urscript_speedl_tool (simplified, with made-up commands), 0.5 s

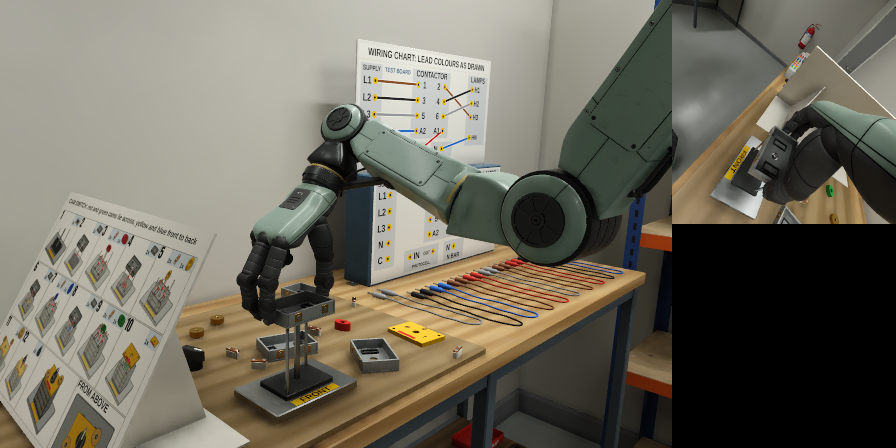R -53 252 733, 0 100 1, -72 1 -70, 83, tips 20 6 149, 30 108 150, 8 108 149, -13 51 67. Base. Camera 399, 0 19 98, 100 -2 0

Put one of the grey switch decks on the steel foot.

speedl(in_tool([0.000, 0.001, 0.109, 0.00, 0.00, 0.00]), a=5)
rq_move(104)
set_thumb([0.000, -0.005, 0.000])
set_index([-0.001, 0.003, 0.000])
set_middle([0.000, 0.004, 0.000])
set_ring([0.000, 0.000, 0.000])
set_base([0.000, 0.000, 0.000])
